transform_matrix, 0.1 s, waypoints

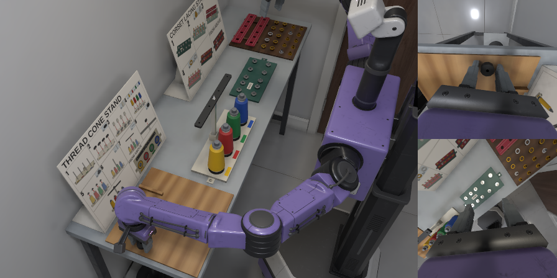R 445 -360 311, 15 -9 -99, -49 -87 0, 64. L 532 534 24, 0 0 -100, 99 -15 0, 39. Base. Camera 124 988 1131, 26 -61 -75, -92 -39 0
right matrix: 0.857 -0.493 0.150 0.445 -0.486 -0.870 -0.085 -0.360 0.172 0.001 -0.985 0.311; gripper: 0.064
left matrix: 0.149 0.989 0.000 0.532 0.989 -0.149 -0.001 0.534 -0.001 0.000 -1.000 0.024; gripper: 0.039
base: 0.000 0.000 0.000

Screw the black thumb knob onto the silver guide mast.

right matrix: 0.857 -0.493 0.149 0.445 -0.486 -0.870 -0.085 -0.360 0.172 0.001 -0.985 0.311
left matrix: 0.149 0.989 0.000 0.532 0.989 -0.149 0.000 0.534 0.000 0.000 -1.000 0.024; gripper: 0.022
